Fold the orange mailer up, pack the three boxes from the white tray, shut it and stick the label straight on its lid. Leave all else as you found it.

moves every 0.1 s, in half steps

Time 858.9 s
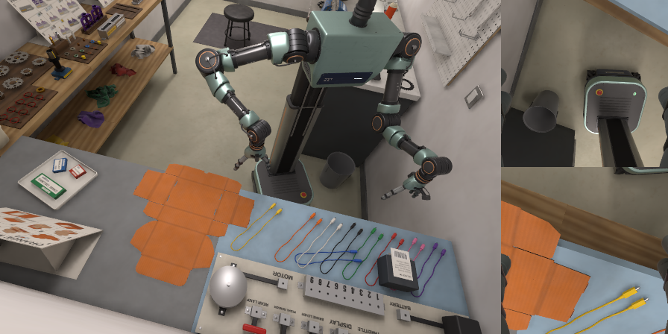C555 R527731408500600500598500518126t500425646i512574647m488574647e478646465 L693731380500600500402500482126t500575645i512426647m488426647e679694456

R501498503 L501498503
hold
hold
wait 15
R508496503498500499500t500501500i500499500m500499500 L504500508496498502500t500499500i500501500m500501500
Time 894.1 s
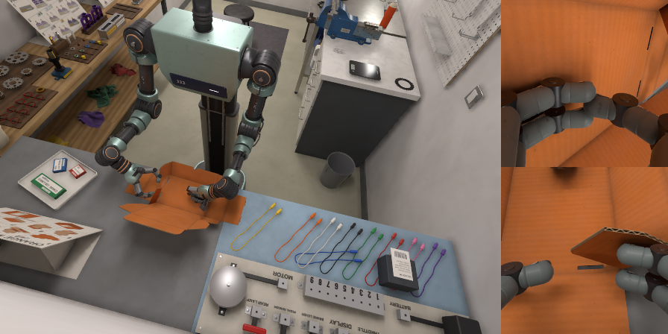C555 R425749384568571482474500403048t500467629i512532631m488532631e404713471 L461760381432571518431430520000t500508628i512500627m488500627e522714447

R568512469i500499500
R548516470
R494500501
R441480537
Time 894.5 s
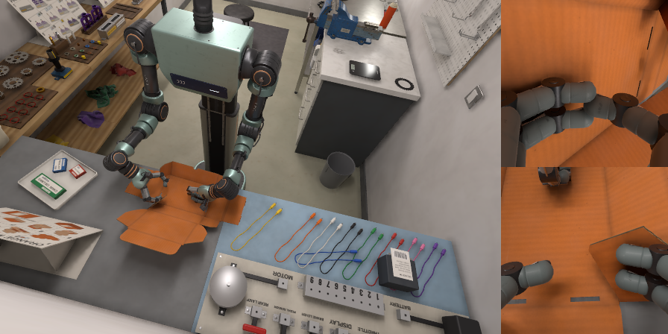C555 R429750381568571482475500403048t500467629i512532631m488532631e412713467 L461760381432571518432430520000t500508628i512500627m488500627e522713447

R413470559 Lt500501500
R415470560499500497500
R424480554497500486500
R430492549494498474500 Lt500500501
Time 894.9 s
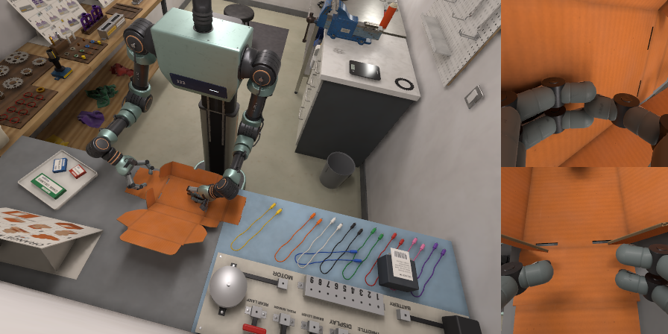C555 R412745393572566481475500403048t500467629i512532631m488532631e392711479 L461760381432571518431430520000t500509627i512500627m488500627e522714447

R437506539490498462500
R447512531490500459500 Li500495503
R469508517493502471500
hold
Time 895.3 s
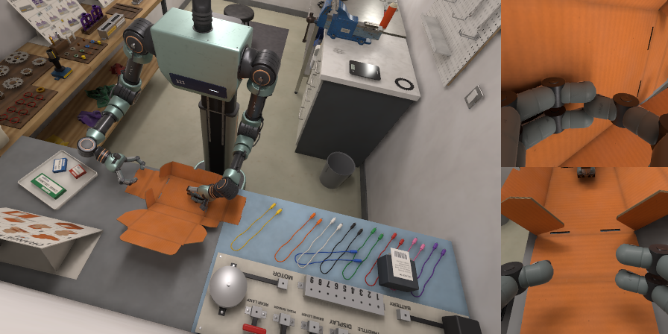C555 R403747398585548478475500403048t500467629i512532631m488532631e379706485 L461760381432572518431430520000t500508627i512500627m488500627e522714447

R503498499
R503498499
Rt500499501i500501501m500501501
Rt500489505i500511506m500511506
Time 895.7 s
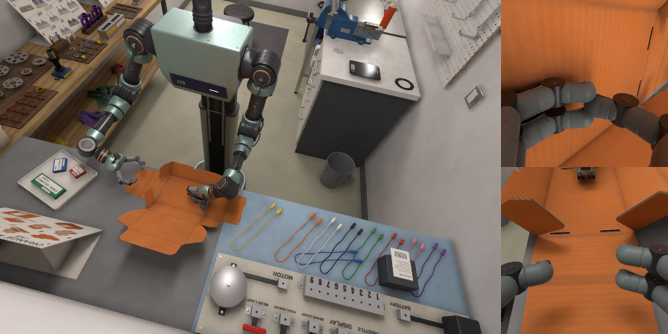C555 R403747398585547478475500403049t500466630i512532631m488533631e379705485 L461760381432571518431430520000t500508627i512500627m488500627e522714447

Rt500467509i500535511m500535511
Rt500448503i500558503m500557503
Rt500445493i500555495m500554495
Rt500460487i500540486m500540486
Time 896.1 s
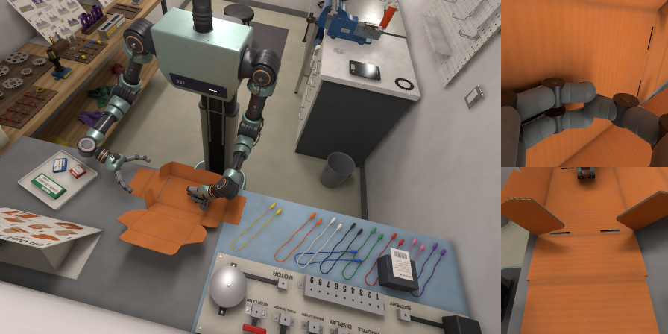C555 R403747398585547478475500403126t500412634i512590637m488589637e379705485 L461760381432571518431430520000t500508627i512500627m488500627e522714447

hold
Rt500491494i500508494 Li500496503
Rm500503498
R505506493500498500500 L504510505
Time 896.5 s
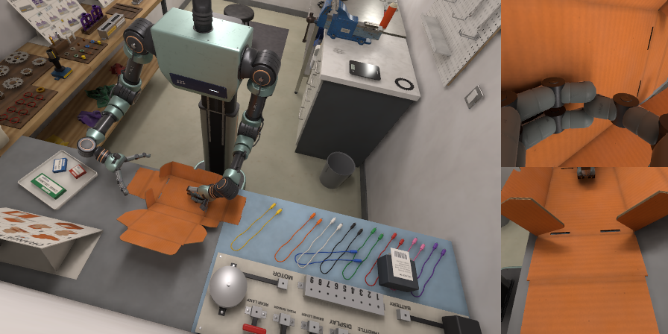C555 R403747398585547478475500403126t500398626i512601629m488601629e379705485 L461760381432571518431430520000t500508627i512500627m488500627e522714447

R514526473500484500500 L503500502503498502500
R524546448499472502500 L505488503m500494503
R531554437499466502500 L510488521
R534550443500468500500 L515494542t500497498i500501499m500501500
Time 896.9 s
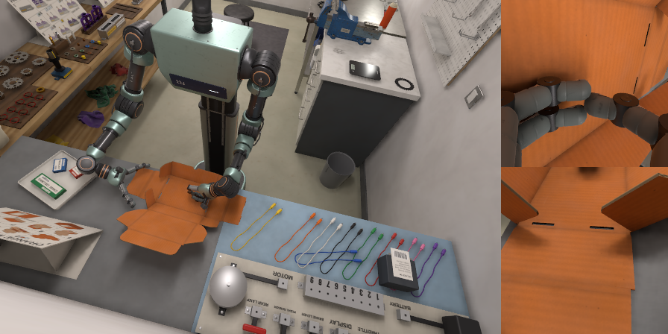C555 R407756388588547494493500400126t500398625i512602629m488602628e386708466 L462759383432571518431430518000t500509628i512496630m488495629e522714449

R545534463500478500500 L512504542t500491495i500506496m500506497
R556520483501490503500 L506512526t500487492i500509494m500510494
R554510496 L503514509t500490494i500508495m500508495
R544502496 L502516504t500496498i500503498m500503499
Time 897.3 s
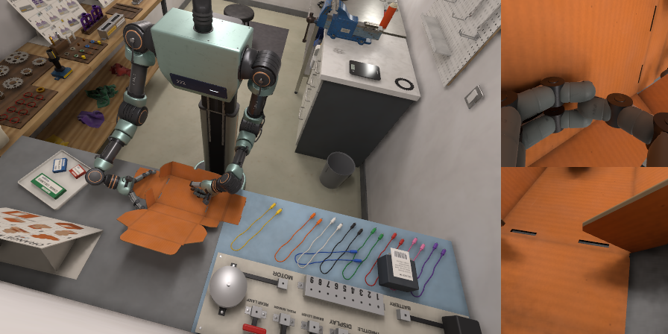C555 R417760385588547501501500400126t500398625i512602629m488602628e393707454 L463760388431571518432429519000t500504626i512500628m488499627e524713454

R531500512 L502516504t500500501i500499501m500498502
R523500530 Lt500503502i500496502m500495503
R517498543500502500500 Lt500503502i500495503m500494503
R517496546500504500500
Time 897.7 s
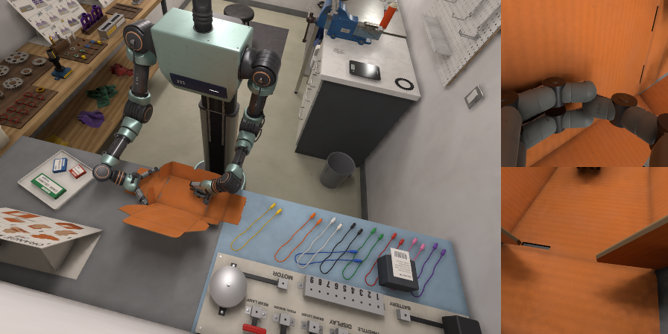C555 R422760390588548499499500400126t500398625i512602629m488602628e396709461 L463760388432571518431430519000t500508627i512500628m488500627e524713454

R522496535500514500500
R529498518500526500500
R533498505498532499500
R532498500498532499500
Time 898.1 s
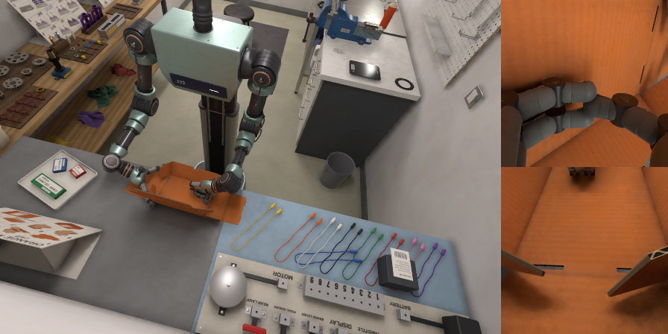C555 R427760393587548486484500401126t500398625i512603628m488602628e400712475 L463760388432571518431430519000t500508628i512500628m488500627e524713454

R521498498501522498500
R511498495 Li500494502m500494503
R503498495
hold
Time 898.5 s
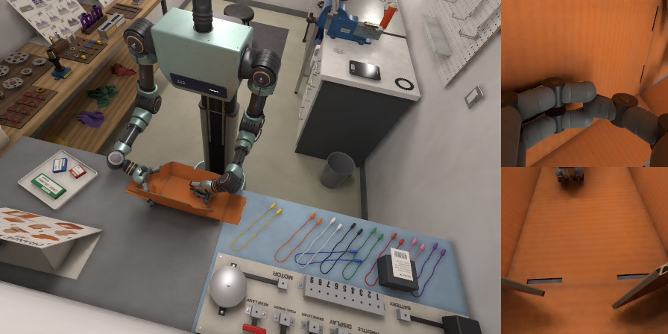C555 R429760392585547477474500403126t500398625i512602628m488602628e402713479 L463760388432571518431430519000t500508627i512500627m488500627e524713454

hold
Rm500496503 Lt500501501
Rm500494504 Lm500494503
hold
Rm500495503
Rm500495503
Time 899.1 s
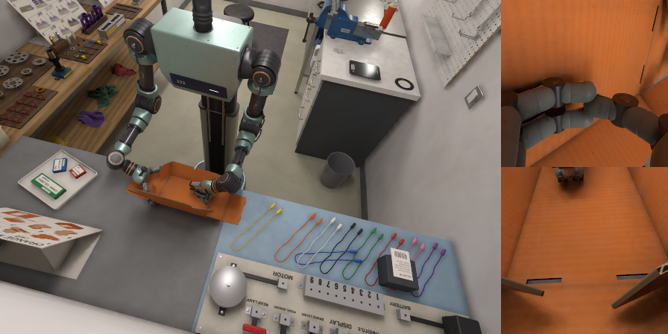C555 R429759392585547477474500403126t500398625i512602628m488595633e402713479 L463760388432571518431430519000t500508627i512500627m488500627e524713454

Rm500495503
Rm500495503
Rm500496502
Rm500496502
Rt500504503i500497502m500499500
Rt500511508i500492507m500493504
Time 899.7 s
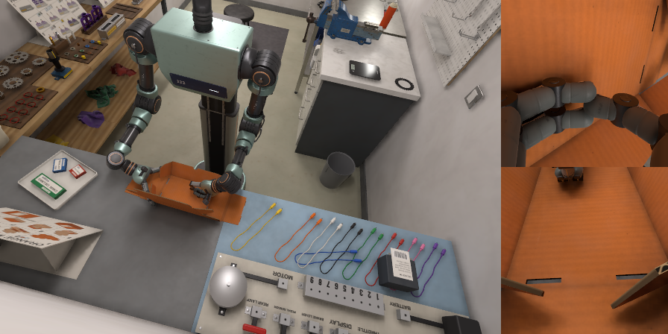C555 R429759392585547477474500403126t500398625i512602629m488591635e402713479 L463760388432571518431430519000t500508627i512500627m488500627e524713454

Rt500518512i500486510m500487507
Rt500518512i500484511m500483508
Rt500515509i500483510m500482508
Rt500512507i500486508m500481509
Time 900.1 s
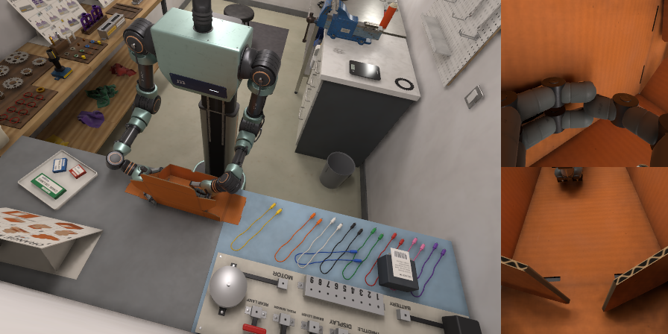C555 R428759392585547477474500403126t500411635i512591636m488586638e401713479 L463760388432571518431430519000t500508627i512500627m488500627e524713454

Rt500515508i500487506m500476510
Ri500490504m500476510
Rt500513507m500474510
R509502504500498500500t500513506i500492503m500474510
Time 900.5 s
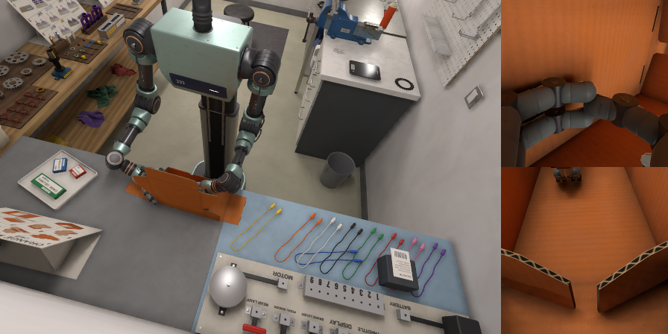C555 R428759392585547477474500403126t500415638i512584639m488583641e401713479 L463760388432571518431430519000t500508627i512500627m488500627e524713454

Rm500473510
Rt500512506m500472510
L502512504
Ri500494503m500471510 L503498502t500501501
Rt500512505m500471509 L509480501i500494503m500494503
L533448494501500506500t500505501i500491503m500491503
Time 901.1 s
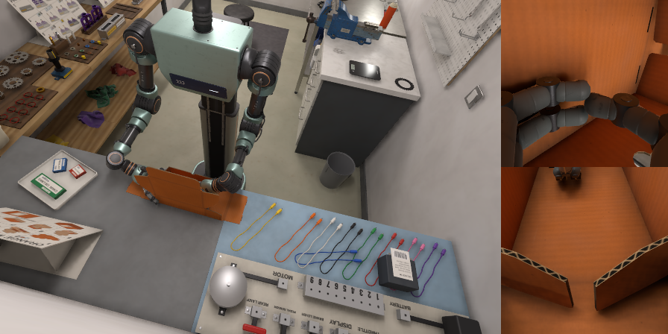C555 R429759392585547477474500403126t500413637i512582640m488581642e402713479 L464757388432571518431430518000t500509628i512495629m488495629e524714454

Rt500515507i500494503m500470509 L563420485500500510500t500512502i500486502m500486502
R495504504 L589410481503500514500t500517502i500482501m500482501
R485504504 L597416479504500515500i500484500m500485500
R475504505502500501500i500496501 L571442486505500511500i500490500
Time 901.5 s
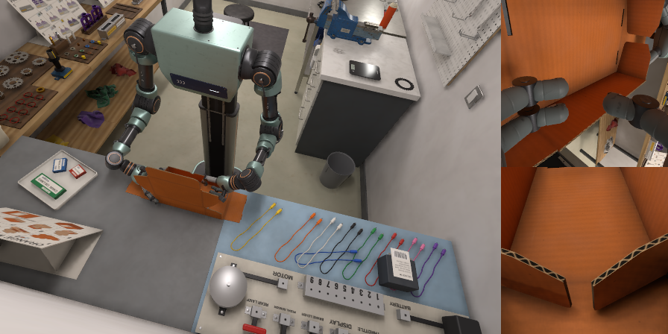C555 R428759392585547477474499403126t500412637i512581641m488579643e401713479 L479742384427566519436425517026t500523630i512480631m488480631e547712448

R473504503 L529474493t500503500i500496500
R479504502 Lt500500499m500499500
R486504503t500516507i500498501m500471508
hold
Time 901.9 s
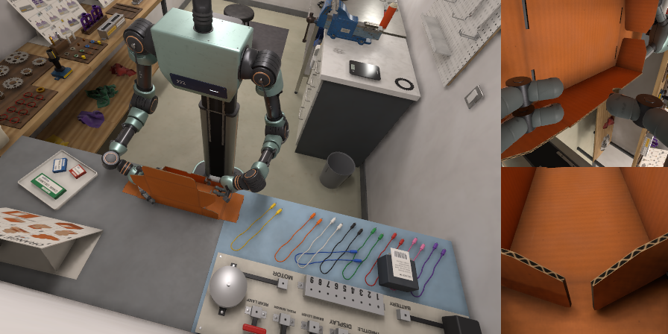C555 R424759392585547477474499403126t500412636i512580641m488579643e398712479 L482739383426564520438423516033t500526629i512476631m488476630e554710446

Lt500499500i500501500
hold
Ri500499501m500470508 L502500501t500499500m500501500
L502500501
L503502499
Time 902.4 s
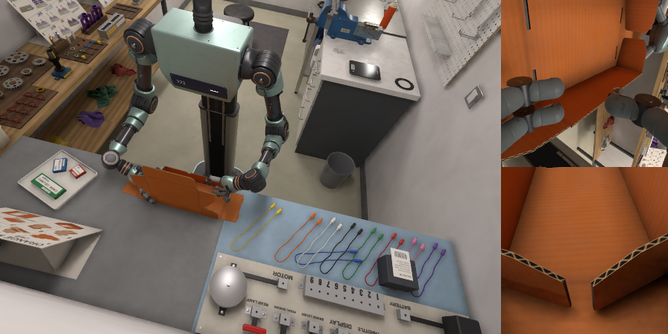C555 R424759392585547477474499403126t500412636i512581641m488579643e398712479 L483739383426564520438423516031t500525629i512477631m488477630e554710446

hold
Ri500499500m500468508
hold
hold
L527460497
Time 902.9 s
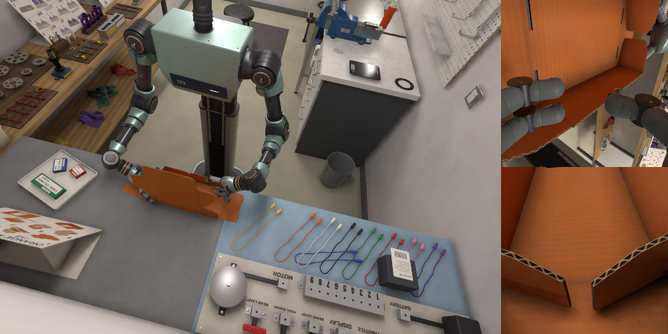C555 R424759392585547477474499403126t500412636i512581640m488579643e398712479 L483739383426564520438423516031t500525629i512477631m488477630e554710446

L553422490498498499500
L568402489
Ri500501500m500467509 L563406490499498502500
L530426484483510508500
